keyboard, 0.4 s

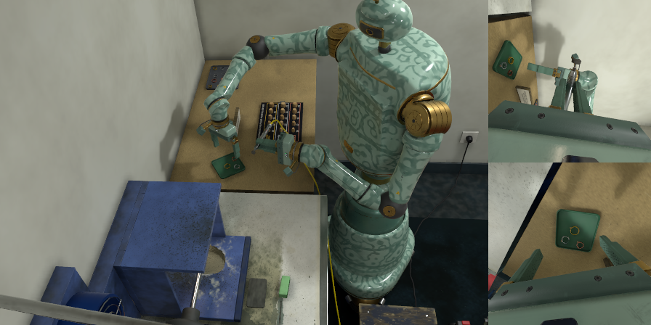R -191 1256 1282, 5 99 -11, -71 11 70, 110. L -55 1140 1178, -92 1 39, -1 -100 1, 15. Base. Camera 1358, -7 72 69, 100 10 0

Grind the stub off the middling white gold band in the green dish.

R> a9 f12 s1 i5 q1 j2 L> x15
